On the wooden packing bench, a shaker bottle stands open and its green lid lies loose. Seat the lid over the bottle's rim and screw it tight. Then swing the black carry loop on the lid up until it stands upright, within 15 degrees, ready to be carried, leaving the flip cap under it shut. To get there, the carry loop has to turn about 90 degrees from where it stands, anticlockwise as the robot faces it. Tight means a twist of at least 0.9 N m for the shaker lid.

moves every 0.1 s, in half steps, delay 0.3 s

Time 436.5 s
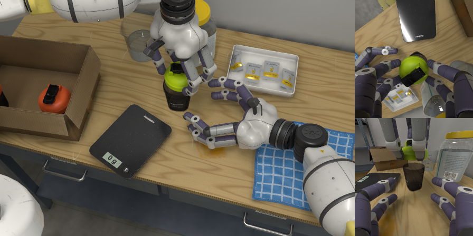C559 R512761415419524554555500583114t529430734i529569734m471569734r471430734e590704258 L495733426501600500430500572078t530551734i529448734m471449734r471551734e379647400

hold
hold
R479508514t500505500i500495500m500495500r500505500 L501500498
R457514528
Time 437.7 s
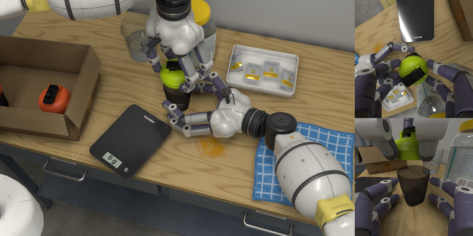C559 R495764426419524554555500583096t529439734i529561734m471561734r471439734e582706271 L493733428500600500427500569078t530551734i529448734m471449734r471551734e378648401

Rt500505500i500495500m500495500r500505500
Rt500505500i500495500m500495500r500505500
R500500500t500499500i500501500m500495500r500505500
Rt500499500m500495500r500505500
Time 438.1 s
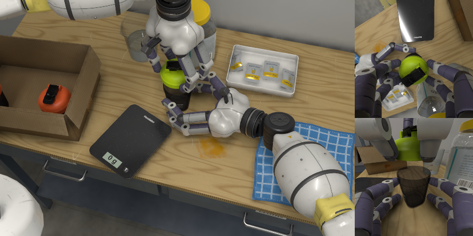C559 R494764426419524554555500583084t529445735i529555734m471555734r471444734e582706271 L493733428500600500427500569078t530551734i529448734m471449734r471551734e378648401

Rm500495500r500505500
Rm500501500r500505500
Rt500504499i500494499m500495499r500505499
Rt500514498i500481497m500481496r500518496
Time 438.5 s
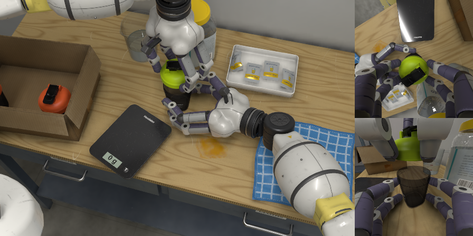C559 R494764426419524554556500583084t529446735i529555735m471550735r471450735e582706271 L493733428500600500427500569078t530551734i529448734m471449734r471551734e378648401

Rt500522495i500468493m500468492r500530492 L500502500
Rt500524494i500466492m500465490r500534490 L498512499499500496500
L494524498496500492500
L491530501495500490500
L492530506493500489500
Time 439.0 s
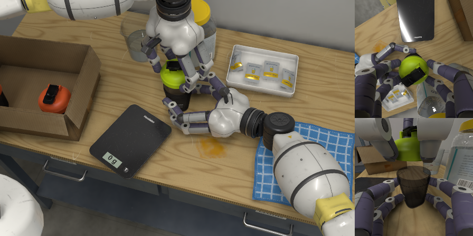C559 R494764426419524554556500583079t530448734i529552734m471548734r471454734e582706271 L493733428500600500427500569078t530551734i529448734m471449734r471551734e378648401

L494524504492500491500
L494520504496500494500
L497516501
L501512498
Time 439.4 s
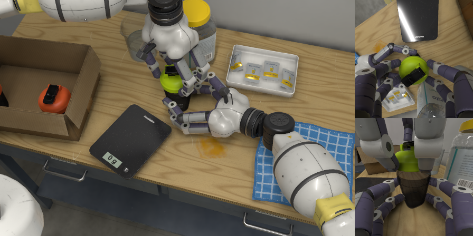C559 R494764426419524554556500583078t530448734i529552734m471548734r471454734e582706271 L492738428506600497428506569078t530551734i529448734m471449734r471551734e372650405

L508508496
L513504494
L511502491501500503500
L508504494504500506500
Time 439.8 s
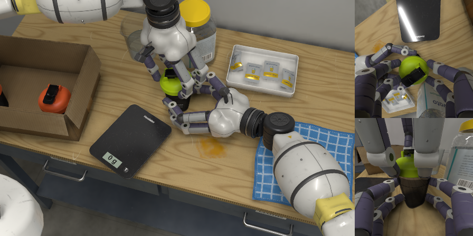C559 R494764426419524554556500583078t530448734i529552734m471548734r471454734e582706271 L491742428508600495428510569078t530551734i529448734m471449734r471551734e369652407

L506508496506500508500
L501510498507500511500
L498510499506500508500
L497506501503500505500
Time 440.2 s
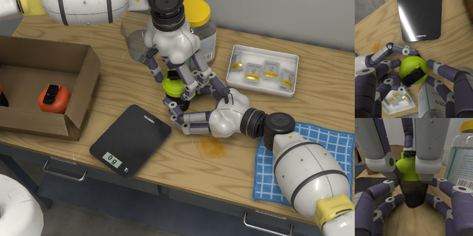C559 R495764426419524554556499583078t530448734i529552734m471548734r471454734e582706271 L493743427505600497428506569078t530552734i529448734m471449734r471551734e373652406

L497502501
hold
hold
hold
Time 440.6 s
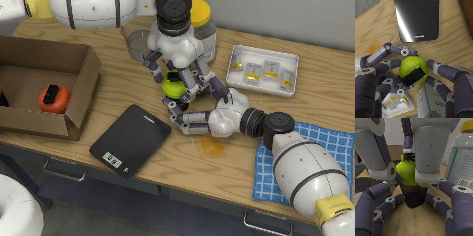C559 R494764426419524554555499583078t530448734i529552734m471548734r471454734e582706271 L493745427500600500427500569078t530551734i529448734m471449734r471551734e377651404

L500502500
L500504500500504500500
L500506500500526500500
L500506500500548500500
L500504500500560500500
L500504500500564500500
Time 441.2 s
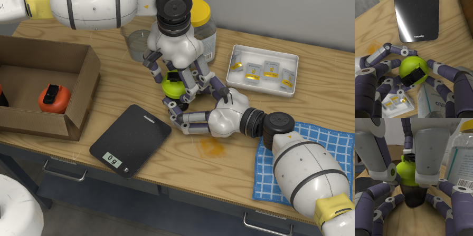C559 R494764426419524554555499583078t530448734i529552734m471548734r471454734e582706271 L493745427500600500428500570078t530551734i529448734m471449734r471551734e377651404

L500504500500566500500
L500504500500566500500i501535491m501534491r501466491
L500506500500564500500i501535491m501534491r501466491
L500504500500564500500i501535491m501534491r501466491
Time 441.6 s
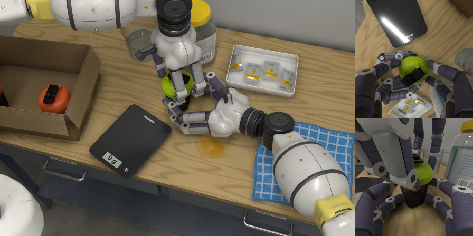C559 R494764426420525554556499583078t530448734i529552734m471548734r471454734e582706271 L493746427500600500457500590078t530551734i529448734m471449734r471551734e377656407

L498504499500566500500i501535491m501534491r501466491
L501504498500564500500i501535491m501534491r501466491
L501504498500564500500i501535491m501534491r501466491
L500504500500564500500i501535491m501534491r501466491
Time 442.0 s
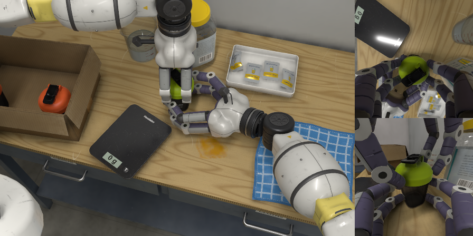C559 R494764426420525554556499583078t530448734i529552734m471548734r471454734e582706271 L493746427500600500512500599078t530551734i529448734m471449734r471551734e376661411

L498504499500564500500i501535491m501534491r501466491
L498504499500564500500i501535491m501534491r501466491
L500504500500566500500i501535491m501534491r501466491
L500504500500564500500i501535491m501534491r501466491
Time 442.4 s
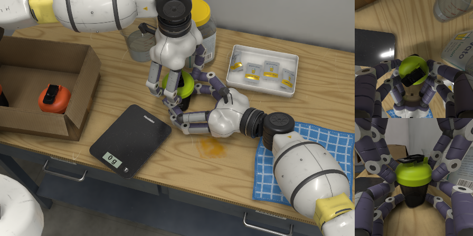C559 R494764426420525554556499583078t530448734i529552734m471548734r471454734e582706271 L493746427500600500557500582078t530551734i529448734m471449734r471551734e376665413

L501506498500564500500i501535491m501534491r501466491
L501504498500564500500i501535491m501534491r501466491
L500504500500564500500i501535491m501534491r501466491
L498504499498564499500i502535491m502534491r502466491
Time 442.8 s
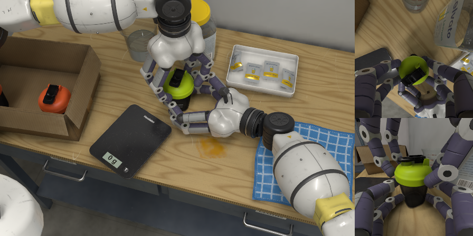C559 R494764426420525554556499583078t530448734i529552734m471548734r471454734e582706271 L493746427500600500589500545078t530551734i529448734m471449734r471551734e376670416

L498504499500566500500i502535491m502534491r502466491
L500504500500566500500i502535491m502534491r502466491
L501504498500564500500i502535491m502534491r502466491
L500504500500564500500i502535491m502534491r502466491
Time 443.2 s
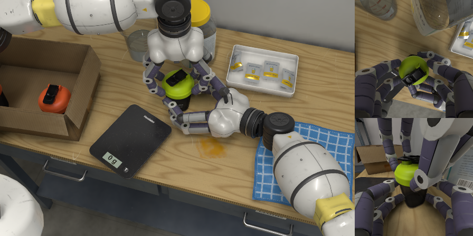C559 R494764426420525554556499583078t530448734i529552734m471548734r471454734e582706271 L493746427500600500600500503078t530551734i529448734m471449734r471551734e376674418

L498504499500564500500i502535491m502534491r502466491
L498504499500566500500i502535491m502534491r502466491
L500504500499564502500i502535491m502534491r502466491
L500504500499564502500i502535491m502534491r502466491
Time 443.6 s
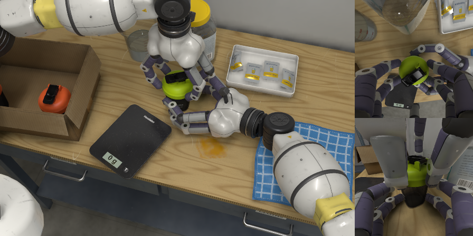C559 R494764426420525554556499583078t530448734i529552734m471548734r471454734e582706271 L493746427500600500587500450078t530551734i529448734m471449734r471551734e376677419

L501504498500564500500i502535491m502534491r502466491
L498504499500564500500i502535491m502534491r502466491
L500504500499564502500i502535491m502534491r502466492
L500504500499566502500i502535491m502534491r502466491
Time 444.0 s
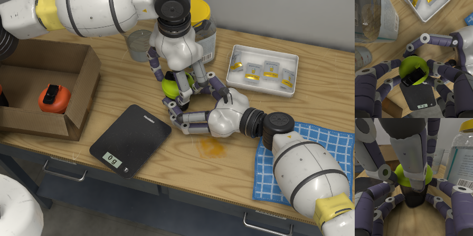C559 R494764426420525554556499583078t530448734i529552734m471548734r471454734e582706271 L493746427500600500552500415078t530551734i529448734m471449734r471551734e376681421

L501504498500564500500i502535491m502534491r502466491
L498504499500564500500i502535491m502534491r502466491
L500506500499564502500i502535491m502534491r502466492
L500504500499562502500i502535491m502534491r502466492
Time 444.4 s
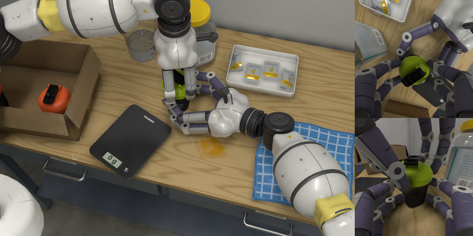C559 R494764426420525554556499583078t530448734i529552734m471548734r471454734e582706271 L493746427500600500506500400078t530551734i529448734m471449734r471551734e377684422

L501504498500558500500i502535491m502534491r502466491
L501504498500546500500i502535491m502534491r502466491
R500500500499498502500 L501504498499534502500i502535491m502534491r502466491
L501504498499526502500i502535491m502534491r502466492
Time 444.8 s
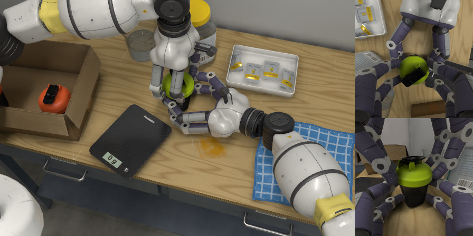C559 R494764426420525554556499583078t530448734i529552734m471548734r471454734e582706271 L492746427500600500458500409078t530551734i529448734m471449734r471551734e377688423

L499504497500522500500i502535491m502534491r502466492
L499504497500518500500i502535491m502534491r502466491
L501504498500512500500i502535491m502534491r502466491
L501504498499510502500i502535491m502534491r502466492
